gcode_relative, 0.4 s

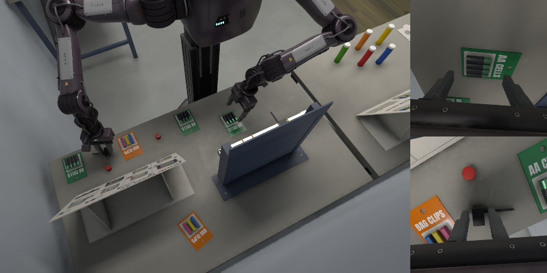R 208 -592 833, 16 -7 -98, -39 -92 0, 32. L 293 -35 861, 0 -34 -94, 100 1 0, 82. Base. Camera 770 -410 1828, -39 19 -90, 44 90 0

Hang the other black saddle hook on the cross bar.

T1 G91 G1 X-0.4 Y0.0 Z-0.1 A0.0 B0.2 C0.0 S25.7
